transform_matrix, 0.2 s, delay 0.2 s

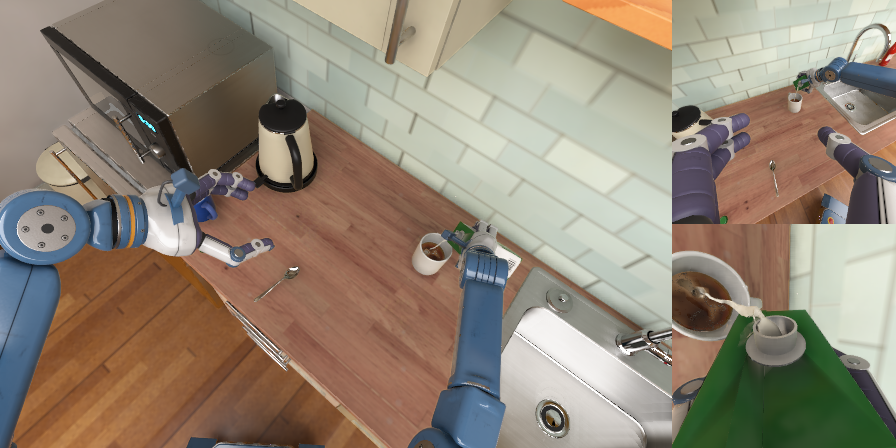R 762 -545 1074, 66 -30 -69, 59 -36 72, 40, tips 0 -38 144, 12 18 146, -12 21 147. L 610 -86 1371, 42 -72 -54, -88 -46 -7, 75, tips 0 46 145, 12 -45 147, -12 -46 146. Camera 355 -190 1830, 49 -3 -87, 6 -100 6
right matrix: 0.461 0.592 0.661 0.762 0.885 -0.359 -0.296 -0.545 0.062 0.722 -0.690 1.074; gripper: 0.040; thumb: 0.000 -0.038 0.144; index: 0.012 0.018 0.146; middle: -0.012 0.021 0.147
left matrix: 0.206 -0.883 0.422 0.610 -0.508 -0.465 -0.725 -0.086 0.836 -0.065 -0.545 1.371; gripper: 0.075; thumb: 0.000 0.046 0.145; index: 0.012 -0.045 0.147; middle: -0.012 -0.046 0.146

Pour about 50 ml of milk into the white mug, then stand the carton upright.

right matrix: 0.448 0.538 0.714 0.764 0.829 -0.550 -0.105 -0.536 0.336 0.639 -0.693 1.075; gripper: 0.025; thumb: 0.000 -0.014 0.139; index: 0.012 -0.001 0.139; middle: -0.012 0.000 0.139
left matrix: 0.205 -0.883 0.422 0.609 -0.508 -0.465 -0.725 -0.087 0.836 -0.066 -0.544 1.372; thumb: 0.000 0.047 0.145; index: 0.012 -0.046 0.147; middle: -0.012 -0.045 0.146
